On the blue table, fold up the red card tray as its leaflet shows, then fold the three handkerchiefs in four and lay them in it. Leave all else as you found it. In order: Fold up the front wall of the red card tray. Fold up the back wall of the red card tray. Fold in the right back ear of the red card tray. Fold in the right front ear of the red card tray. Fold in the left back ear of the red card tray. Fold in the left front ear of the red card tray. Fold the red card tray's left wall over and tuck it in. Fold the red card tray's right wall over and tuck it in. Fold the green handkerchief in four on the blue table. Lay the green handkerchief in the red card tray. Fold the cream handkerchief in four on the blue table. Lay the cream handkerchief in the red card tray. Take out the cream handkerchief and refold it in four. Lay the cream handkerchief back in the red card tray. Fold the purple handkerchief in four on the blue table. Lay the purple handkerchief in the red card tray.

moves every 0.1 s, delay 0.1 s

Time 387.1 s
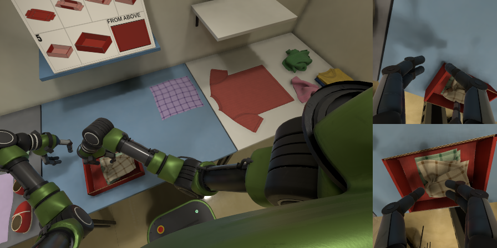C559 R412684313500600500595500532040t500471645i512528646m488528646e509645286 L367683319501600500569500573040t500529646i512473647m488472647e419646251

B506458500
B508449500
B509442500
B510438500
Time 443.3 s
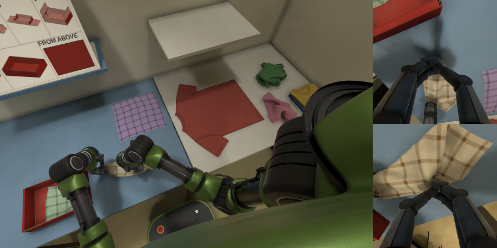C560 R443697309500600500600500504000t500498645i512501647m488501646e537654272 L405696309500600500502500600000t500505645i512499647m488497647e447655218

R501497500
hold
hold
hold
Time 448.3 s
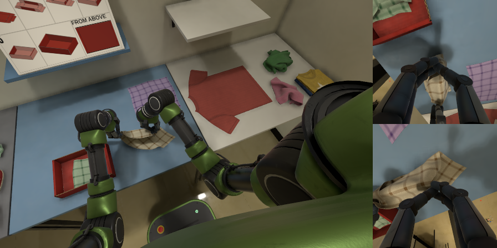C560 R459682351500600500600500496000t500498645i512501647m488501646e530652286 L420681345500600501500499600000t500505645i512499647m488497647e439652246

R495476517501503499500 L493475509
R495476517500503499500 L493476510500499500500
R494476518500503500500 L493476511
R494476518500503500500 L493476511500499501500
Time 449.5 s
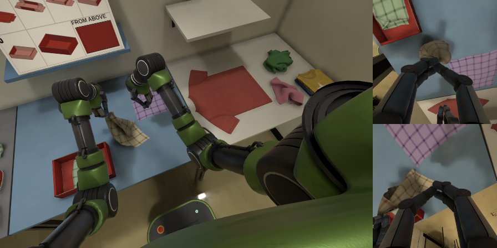C560 R452657370500600500599500485000t500496646i512504647m488504647e517642306 L413656357500600500497500600000t500505645i512499647m488497647e434643265

R492477518500502500500t500500499 L493478513500499500500
R492479519500502500500 L493479514
R492479520500502500500t500501500m500499500 L492480515
R491480521501502500500t500502499i500498499m500498499 L492481516
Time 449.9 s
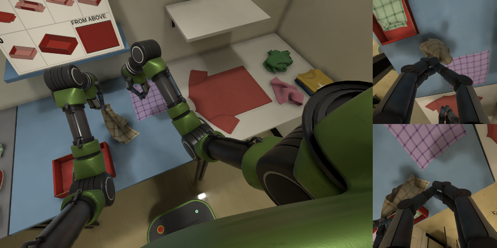C560 R449648378500600500598500483000t500496645i512504646m488504646e511635314 L411648363500600500496500600000t500505645i512499647m488497647e431638274

R491480521 L492481516
R491482519500502500500t500501500i500499500m500499500 L493482515
R492484517m500499500 L494484514
R494488513 L496488510
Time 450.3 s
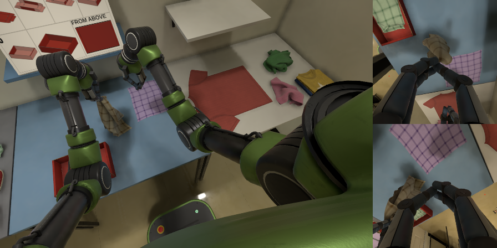C560 R446642385501600500598499481000t500496645i512504647m488504647e507628320 L408642368500600500496500600000t500505645i512499647m488497647e428633280

R497491509 L497491507
R499494504t500501500m500499500 L499494503
R500497501t500500499
Rt500500499
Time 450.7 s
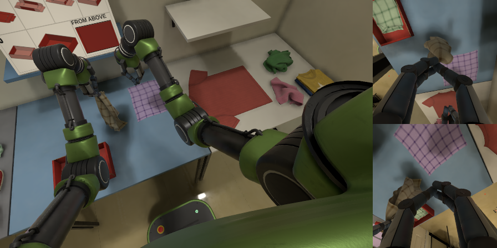C560 R445640387500600500598499480000t500496645i512504647m488504647e506626322 L407640370500600500496500600000t500505645i512499647m488497647e428631282

Rt500500499
Rt500501500m500499499
Rt500502500m500499499
hold
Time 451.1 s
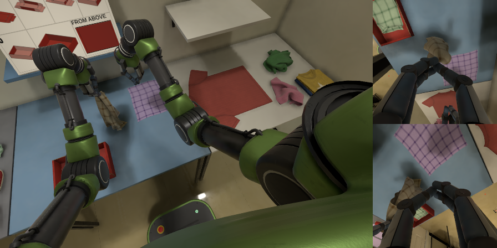C560 R445640387500600500598500480000t500495645i512503647m488503646e506626322 L407640370500600500496500600000t500505645i512499647m488497647e428631282

Rt500501500 L500500499
R500499498m500499500
hold
L500499498
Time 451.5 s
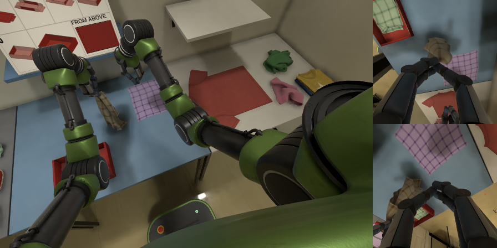C560 R444640387500600500598500480000t500496645i512503647m488504647e506626322 L407640370500600500496500600000t500505645i512499647m488497647e428631282

Rm500499500
hold
hold
Ri500500499
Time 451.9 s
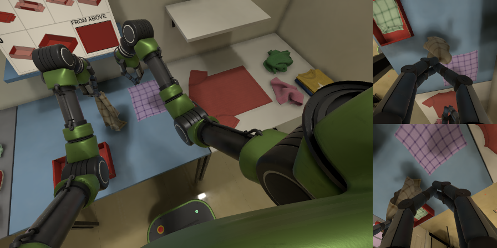C560 R444640387500600500598500480000t500496645i512503647m488504647e506626322 L407640370500600500496500600000t500505645i512499647m488497647e428631282

hold
hold
Ri500499500m500499499
hold
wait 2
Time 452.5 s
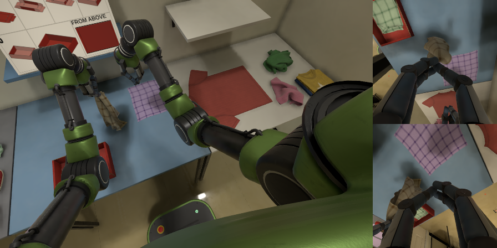C560 R444640387500600500598500480000t500496645i512504647m488504647e506626322 L407640370500600500496500600000t500505645i512499647m488497647e428631282

hold
hold
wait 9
R500501498 L500501499500502500500
R500503497t500496500i500503500m500503500 L498503499500505500500
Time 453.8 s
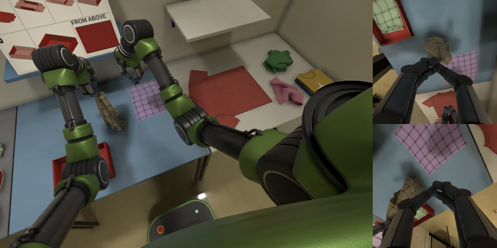C560 R444640387500600500598500480000t500496645i512504647m488504646e506626322 L407640370500600500496500600000t500505645i512499647m488497647e428631282

R499507496500499500500t500487501i500513501m500513501 L496506498500509500500
R498510495500498500500t500479501i500515500m500515500 L494509497500513500500
R496513494500497500500t500481500i500519500m500519500 L491512496501515500500
R496515493500497500500 L488515495501515500500
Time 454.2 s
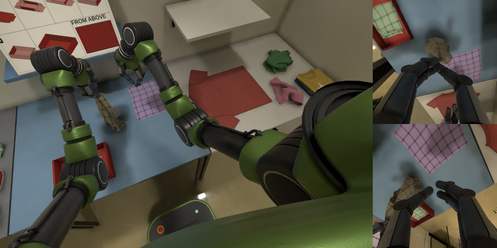C560 R444642386500600500598500481011t500485646i512513647m488513647e506627321 L405642370500600500505500600000t500505645i512499647m488497647e426631281

R495516492501497500500 L484518494500513500500
R495516492501497501500 L481520492500512500500
R495516492500497501500 L480522491500511500500
R496516492500497500500 L479522490500510500500
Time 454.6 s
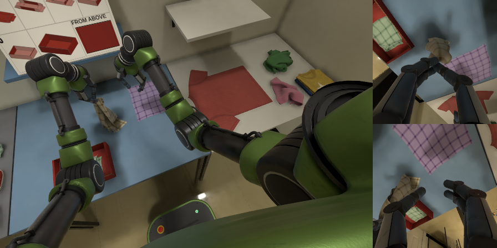C560 R442649384500600500599500485036t500473645i512526647m488526647e507630318 L399649368500600500524500597000t500505645i512499647m488497647e423633278

R496516493500497500500 L479522490500509500500
R496516493500496500500 L478522491500509500500
R496516492 L478522491
R496516492500497500500 L477522491
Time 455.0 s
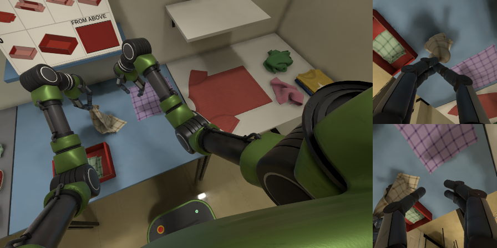C560 R440654382500600500599500489036t500473645i512526647m488526647e507631317 L393657365500600500533500594000t500505645i512499647m488497647e420634276

R495516492500497500500 L477521491501500500500
R495515492500496500500 L478522490
R494515492500496500500 L478521490500498500500
R493515492 L478522490500498500500
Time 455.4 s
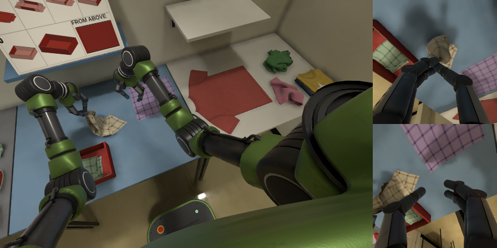C560 R438660379500600500600500493036t500473645i512526647m488526647e507633314 L383666362500600500535500594000t500505645i512499647m488497647e417635272

R492514492500497501500 L477521491
R492514492500496501500 L478521491500498501500
R491513492500496500500 L478521491
R491513492500496500500 L478521491500498501500
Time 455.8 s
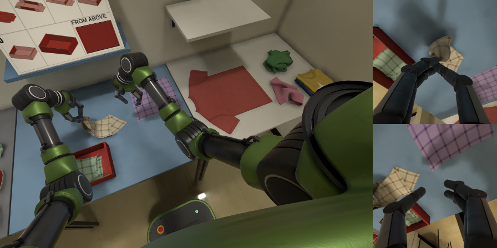C560 R436665377500600500600500497036t500473645i512526647m488526647e507633313 L376672359500600500533500594000t500505645i512499647m488497647e415635271

R491513492500497500500 L478521491500498500500
R491513492501497501500 L477520491501498500500
R491513492500497500500 L477520491501496500500
R491513491500496500500 L476520490501494500500
